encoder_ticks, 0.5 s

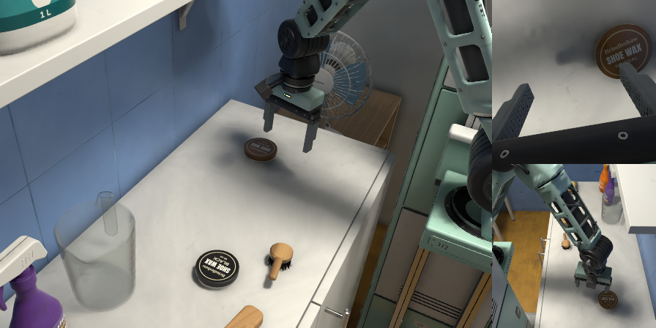R joints 84 25 -23 121 20 37 -108, 135 -527 88, 3 -1 -100, -22 -98 0, 94. Torso joints 652. Camera 1009 -213 725, -71 -33 -61, -46 88 6
3002,2336,1787,3426,2271,2466,821,94,652

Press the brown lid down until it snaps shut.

2995,2316,1782,3450,2262,2464,826,100,652
